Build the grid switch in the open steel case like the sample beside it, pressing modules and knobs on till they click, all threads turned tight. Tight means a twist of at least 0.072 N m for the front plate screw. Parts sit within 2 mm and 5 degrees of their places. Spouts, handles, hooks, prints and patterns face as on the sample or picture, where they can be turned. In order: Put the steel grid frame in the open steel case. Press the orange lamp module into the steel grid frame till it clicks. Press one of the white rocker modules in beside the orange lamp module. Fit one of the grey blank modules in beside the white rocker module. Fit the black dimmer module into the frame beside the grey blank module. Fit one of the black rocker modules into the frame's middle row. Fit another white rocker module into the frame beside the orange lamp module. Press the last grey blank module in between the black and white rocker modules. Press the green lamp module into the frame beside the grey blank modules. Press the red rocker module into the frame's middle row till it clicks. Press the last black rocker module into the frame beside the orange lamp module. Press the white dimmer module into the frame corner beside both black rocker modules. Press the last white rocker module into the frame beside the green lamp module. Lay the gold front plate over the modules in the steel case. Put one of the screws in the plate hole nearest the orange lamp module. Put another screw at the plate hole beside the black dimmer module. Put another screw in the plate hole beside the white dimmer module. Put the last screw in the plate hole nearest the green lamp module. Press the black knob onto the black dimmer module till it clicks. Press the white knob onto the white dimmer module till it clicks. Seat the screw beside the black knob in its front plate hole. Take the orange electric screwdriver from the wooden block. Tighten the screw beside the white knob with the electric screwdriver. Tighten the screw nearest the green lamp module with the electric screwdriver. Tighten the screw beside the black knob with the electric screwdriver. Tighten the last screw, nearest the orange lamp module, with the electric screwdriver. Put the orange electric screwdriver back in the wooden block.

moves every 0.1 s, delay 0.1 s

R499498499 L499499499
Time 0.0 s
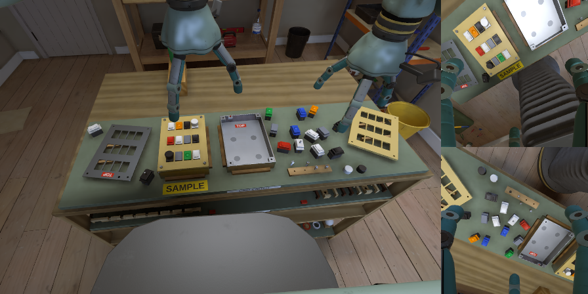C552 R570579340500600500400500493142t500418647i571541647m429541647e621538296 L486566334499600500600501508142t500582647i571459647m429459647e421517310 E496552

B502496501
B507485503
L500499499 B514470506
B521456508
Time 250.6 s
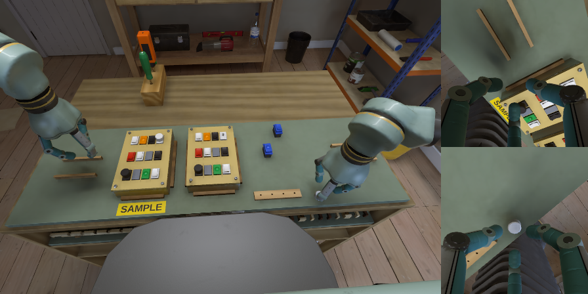C552 R568628312500600500533500406038t500473647i523514647m477514647e631557284 L410607327500600500493500600037t500527646i523486647m477487647e365545273 E496552

R500522499
R500518499
R500512499
hold
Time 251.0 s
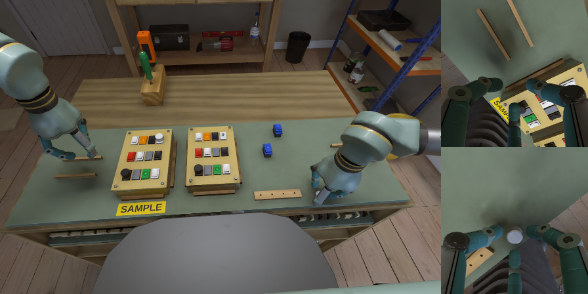C552 R568635311500600500533500406038t500473647i523514647m477514647e630560284 L410607327500600500493500600037t500527646i523486647m477486647e365545273 E496552

hold
Rt500505500i496498500m504498500
Rt500512500i490494500m510494500
Rt500504498i496497498m504497498
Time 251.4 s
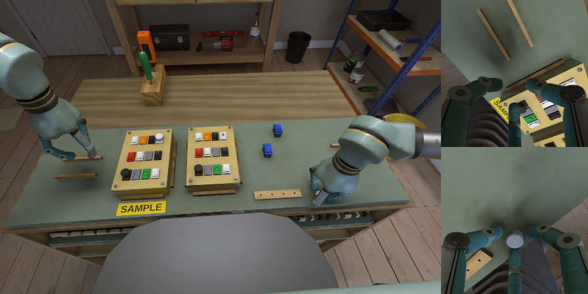C552 R568636311500600500533500406033t500476647i521513647m479513647e630560284 L410607327500600500493500600037t500527646i523486647m477486647e365545273 E496552

Rt500503500i498498500m502498500
Rt500501500i499499500m501500500
Rt500505499i495497499m505497499
Rt500508497i491495496m509495496
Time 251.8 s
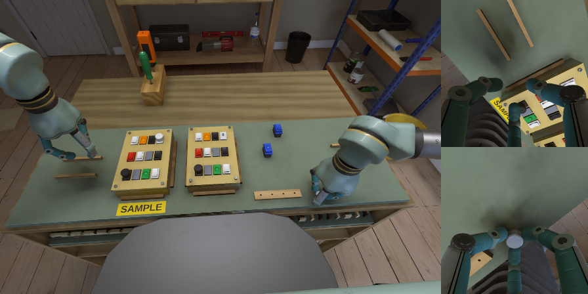C552 R568636311500600500533500406023t500481647i517510647m483510646e630560284 L410607327500600500493500600037t500527646i523486647m477486647e365545273 E496552

Rt500501500i499499500m501499500
Rt500503499i495497498m504498498
Rt500506497i491495496m508495496
Rt500508496i489494494m510494494
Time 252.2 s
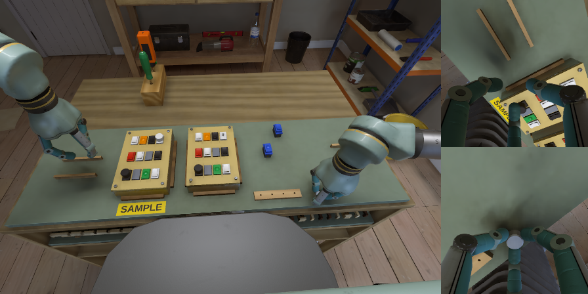C552 R568636311500600500533500406020t500482646i516509646m484509646e630560284 L410607327500600500493500600037t500527646i523486647m477486647e365545273 E496552

hold
R500497499t500507497i490495495m510495496
R500485499
R500471499
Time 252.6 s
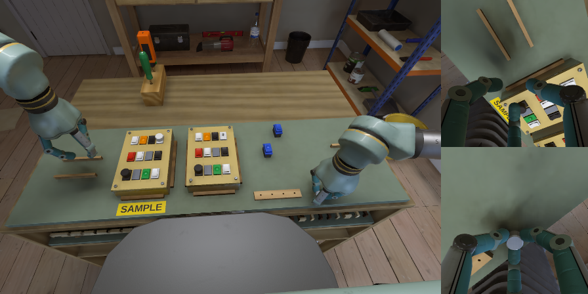C552 R568636311500600500533500406018t500483646i515508646m484509646e631560284 L410607327500600500493500600037t500527646i523486647m477486647e365545273 E496552

R499454500
R496446502
R484450511500499500500
R468461521500497500500
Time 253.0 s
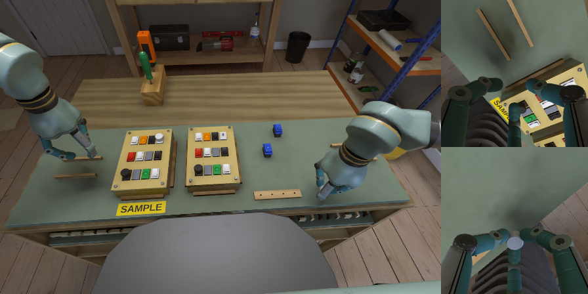C552 R567625312500600500533500406018t500483646i515508646m484509646e631556284 L410607327500600500493500600037t500527646i523486647m477487647e365545273 E496552

R453476532500495500500
R442487539500494500500e450492562
R437494543500494500500
R435497544500494500500
